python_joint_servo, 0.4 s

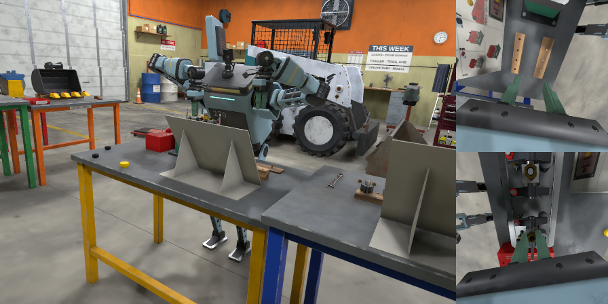R joints 150 18 -98 111 117 -82 -13, 389 -21 1012, 0 0 -100, 98 21 0, 16. L joints 149 71 -84 116 115 -115 -38, 381 360 1097, 0 1 -100, -100 0 0, 46. Torso joints 363. Base. Camera 1659 1010 1269, -81 -52 -27, -55 83 6
right.servo_j([2.613, 0.314, -1.713, 1.935, 2.042, -1.430, -0.231])
right.gripper.move(0.016)
left.servo_j([2.604, 1.232, -1.461, 2.026, 2.008, -2.014, -0.667])
left.gripper.move(0.046)
torso.move(0.363)
base.move(0.000, 0.000, 0.000)

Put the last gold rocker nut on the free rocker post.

right.servo_j([2.687, 0.302, -1.801, 1.932, 2.104, -1.360, 0.558])
right.gripper.move(0.000)
left.servo_j([2.602, 1.231, -1.463, 2.027, 2.007, -2.013, -0.666])
